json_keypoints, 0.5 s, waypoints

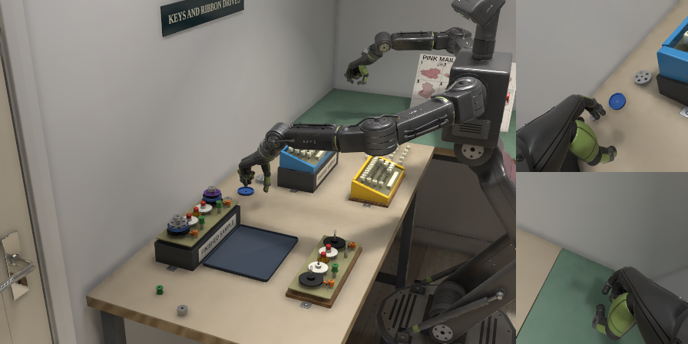R 523 -458 999, 0 0 -100, 94 -33 1, 9, tips 17 30 106, 18 65 108, 6 43 74, -10 40 66, -22 39 59. L 612 404 890, -1 -2 -100, -95 30 0, 60, tips 15 -9 124, 24 -84 125, 6 -84 125, -10 -40 66, -21 -39 60. Base. Camera -46 1935 1687, 36 -84 -41, -92 -39 0
{"right": {"points": [522.2, -457.8, 1119.1, 509.0, -453.2, 999.1, 536.5, -462.9, 999.2], "thumb": [17.0, 29.8, 106.4], "index": [17.6, 64.6, 107.6], "middle": [5.8, 43.4, 74.3], "ring": [-10.1, 39.9, 66.2], "little": [-21.6, 39.0, 59.2]}, "left": {"points": [613.0, 407.4, 1009.6, 573.7, 416.3, 889.8, 649.7, 392.6, 889.5], "thumb": [15.0, -9.4, 124.2], "index": [23.8, -84.0, 125.4], "middle": [6.3, -84.1, 125.1], "ring": [-9.7, -40.5, 66.3], "little": [-21.5, -38.9, 60.1]}, "base": [0.0, 0.0, 0.000]}

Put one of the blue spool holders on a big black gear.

{"right": {"points": [522.3, -458.4, 1118.7, 509.1, -453.7, 998.7, 536.6, -463.4, 998.8], "index": [17.7, 65.0, 107.7], "middle": [5.7, 43.5, 74.5], "ring": [-10.2, 40.6, 65.4], "little": [-20.8, 39.5, 58.8]}, "left": {"points": [678.0, 345.0, 985.7, 639.4, 353.4, 865.6, 716.6, 332.3, 866.0], "thumb": [15.1, -9.2, 124.2], "index": [23.8, -84.7, 125.4], "middle": [6.3, -84.2, 125.1], "ring": [-9.7, -40.4, 66.3], "little": [-21.3, -39.0, 60.2]}, "base": [0.1, 0.0, 0.000]}
